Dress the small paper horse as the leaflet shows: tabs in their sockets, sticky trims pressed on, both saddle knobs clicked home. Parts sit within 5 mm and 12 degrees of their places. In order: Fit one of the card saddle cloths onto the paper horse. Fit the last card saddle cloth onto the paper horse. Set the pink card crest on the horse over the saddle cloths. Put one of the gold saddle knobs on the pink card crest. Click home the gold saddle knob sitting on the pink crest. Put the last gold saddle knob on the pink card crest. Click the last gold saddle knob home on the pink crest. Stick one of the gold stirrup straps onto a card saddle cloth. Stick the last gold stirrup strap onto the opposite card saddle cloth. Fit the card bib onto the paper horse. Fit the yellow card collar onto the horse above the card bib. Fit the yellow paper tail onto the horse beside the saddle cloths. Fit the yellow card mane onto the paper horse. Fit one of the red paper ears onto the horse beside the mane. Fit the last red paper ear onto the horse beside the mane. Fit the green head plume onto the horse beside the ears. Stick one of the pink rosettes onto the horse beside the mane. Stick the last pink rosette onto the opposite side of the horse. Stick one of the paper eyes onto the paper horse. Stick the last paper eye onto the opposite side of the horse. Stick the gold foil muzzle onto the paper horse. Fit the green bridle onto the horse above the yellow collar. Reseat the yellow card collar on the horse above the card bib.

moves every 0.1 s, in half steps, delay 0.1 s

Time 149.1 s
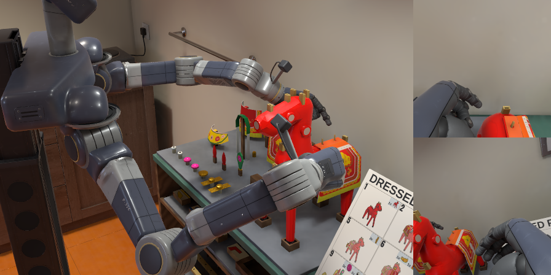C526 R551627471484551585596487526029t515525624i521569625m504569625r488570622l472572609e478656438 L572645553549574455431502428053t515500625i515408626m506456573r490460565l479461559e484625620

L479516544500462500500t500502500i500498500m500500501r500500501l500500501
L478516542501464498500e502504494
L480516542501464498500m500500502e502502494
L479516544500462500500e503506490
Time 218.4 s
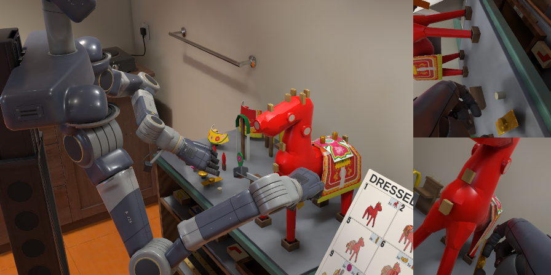C526 R556668502515588545564456563008t517530607i518562608m506545562r490543556l478542551e471680460 L500696584548572550428500569015t517474606i517432608m506456574r490460566l479461559e441651653

R573506558506518531500e566456508
R576514561506516531500
R572516554504512524500
R560514544502508513500
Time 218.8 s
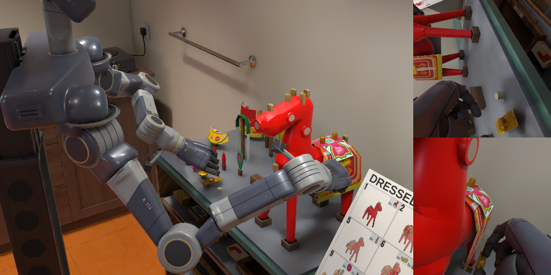C526 R572669514499587549580472552008t517530607i518562608m506545562r490543556l478542551e486670462 L500696584548572550428500569015t517474606i517432608m506456574r490460566l479461559e441651653

R547510532
R538508525
R533506522
R528506518
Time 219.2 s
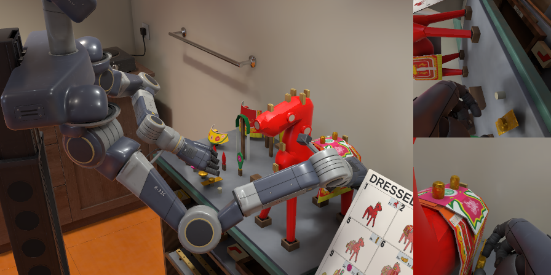C526 R583672522495587550584477549008t517530607i518562608m506545562r490543556l478542551e495663467 L500696584548572550428500569015t517474606i517432608m506456574r490460566l479461559e441651653

R520504512
hold
hold
hold
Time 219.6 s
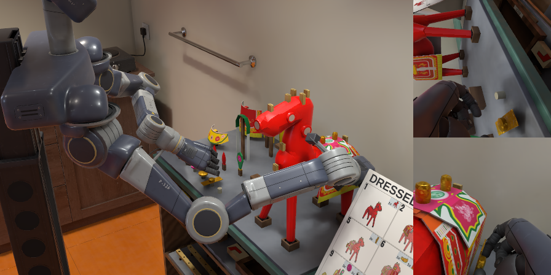C526 R588673525495587550584476549008t517530607i518562608m506545562r490543556l478542551e498660470 L500696584548572550428500569015t517474606i517432608m506456574r490460566l479461559e441651653

hold
hold
Rt501509495i501492497
R498498501
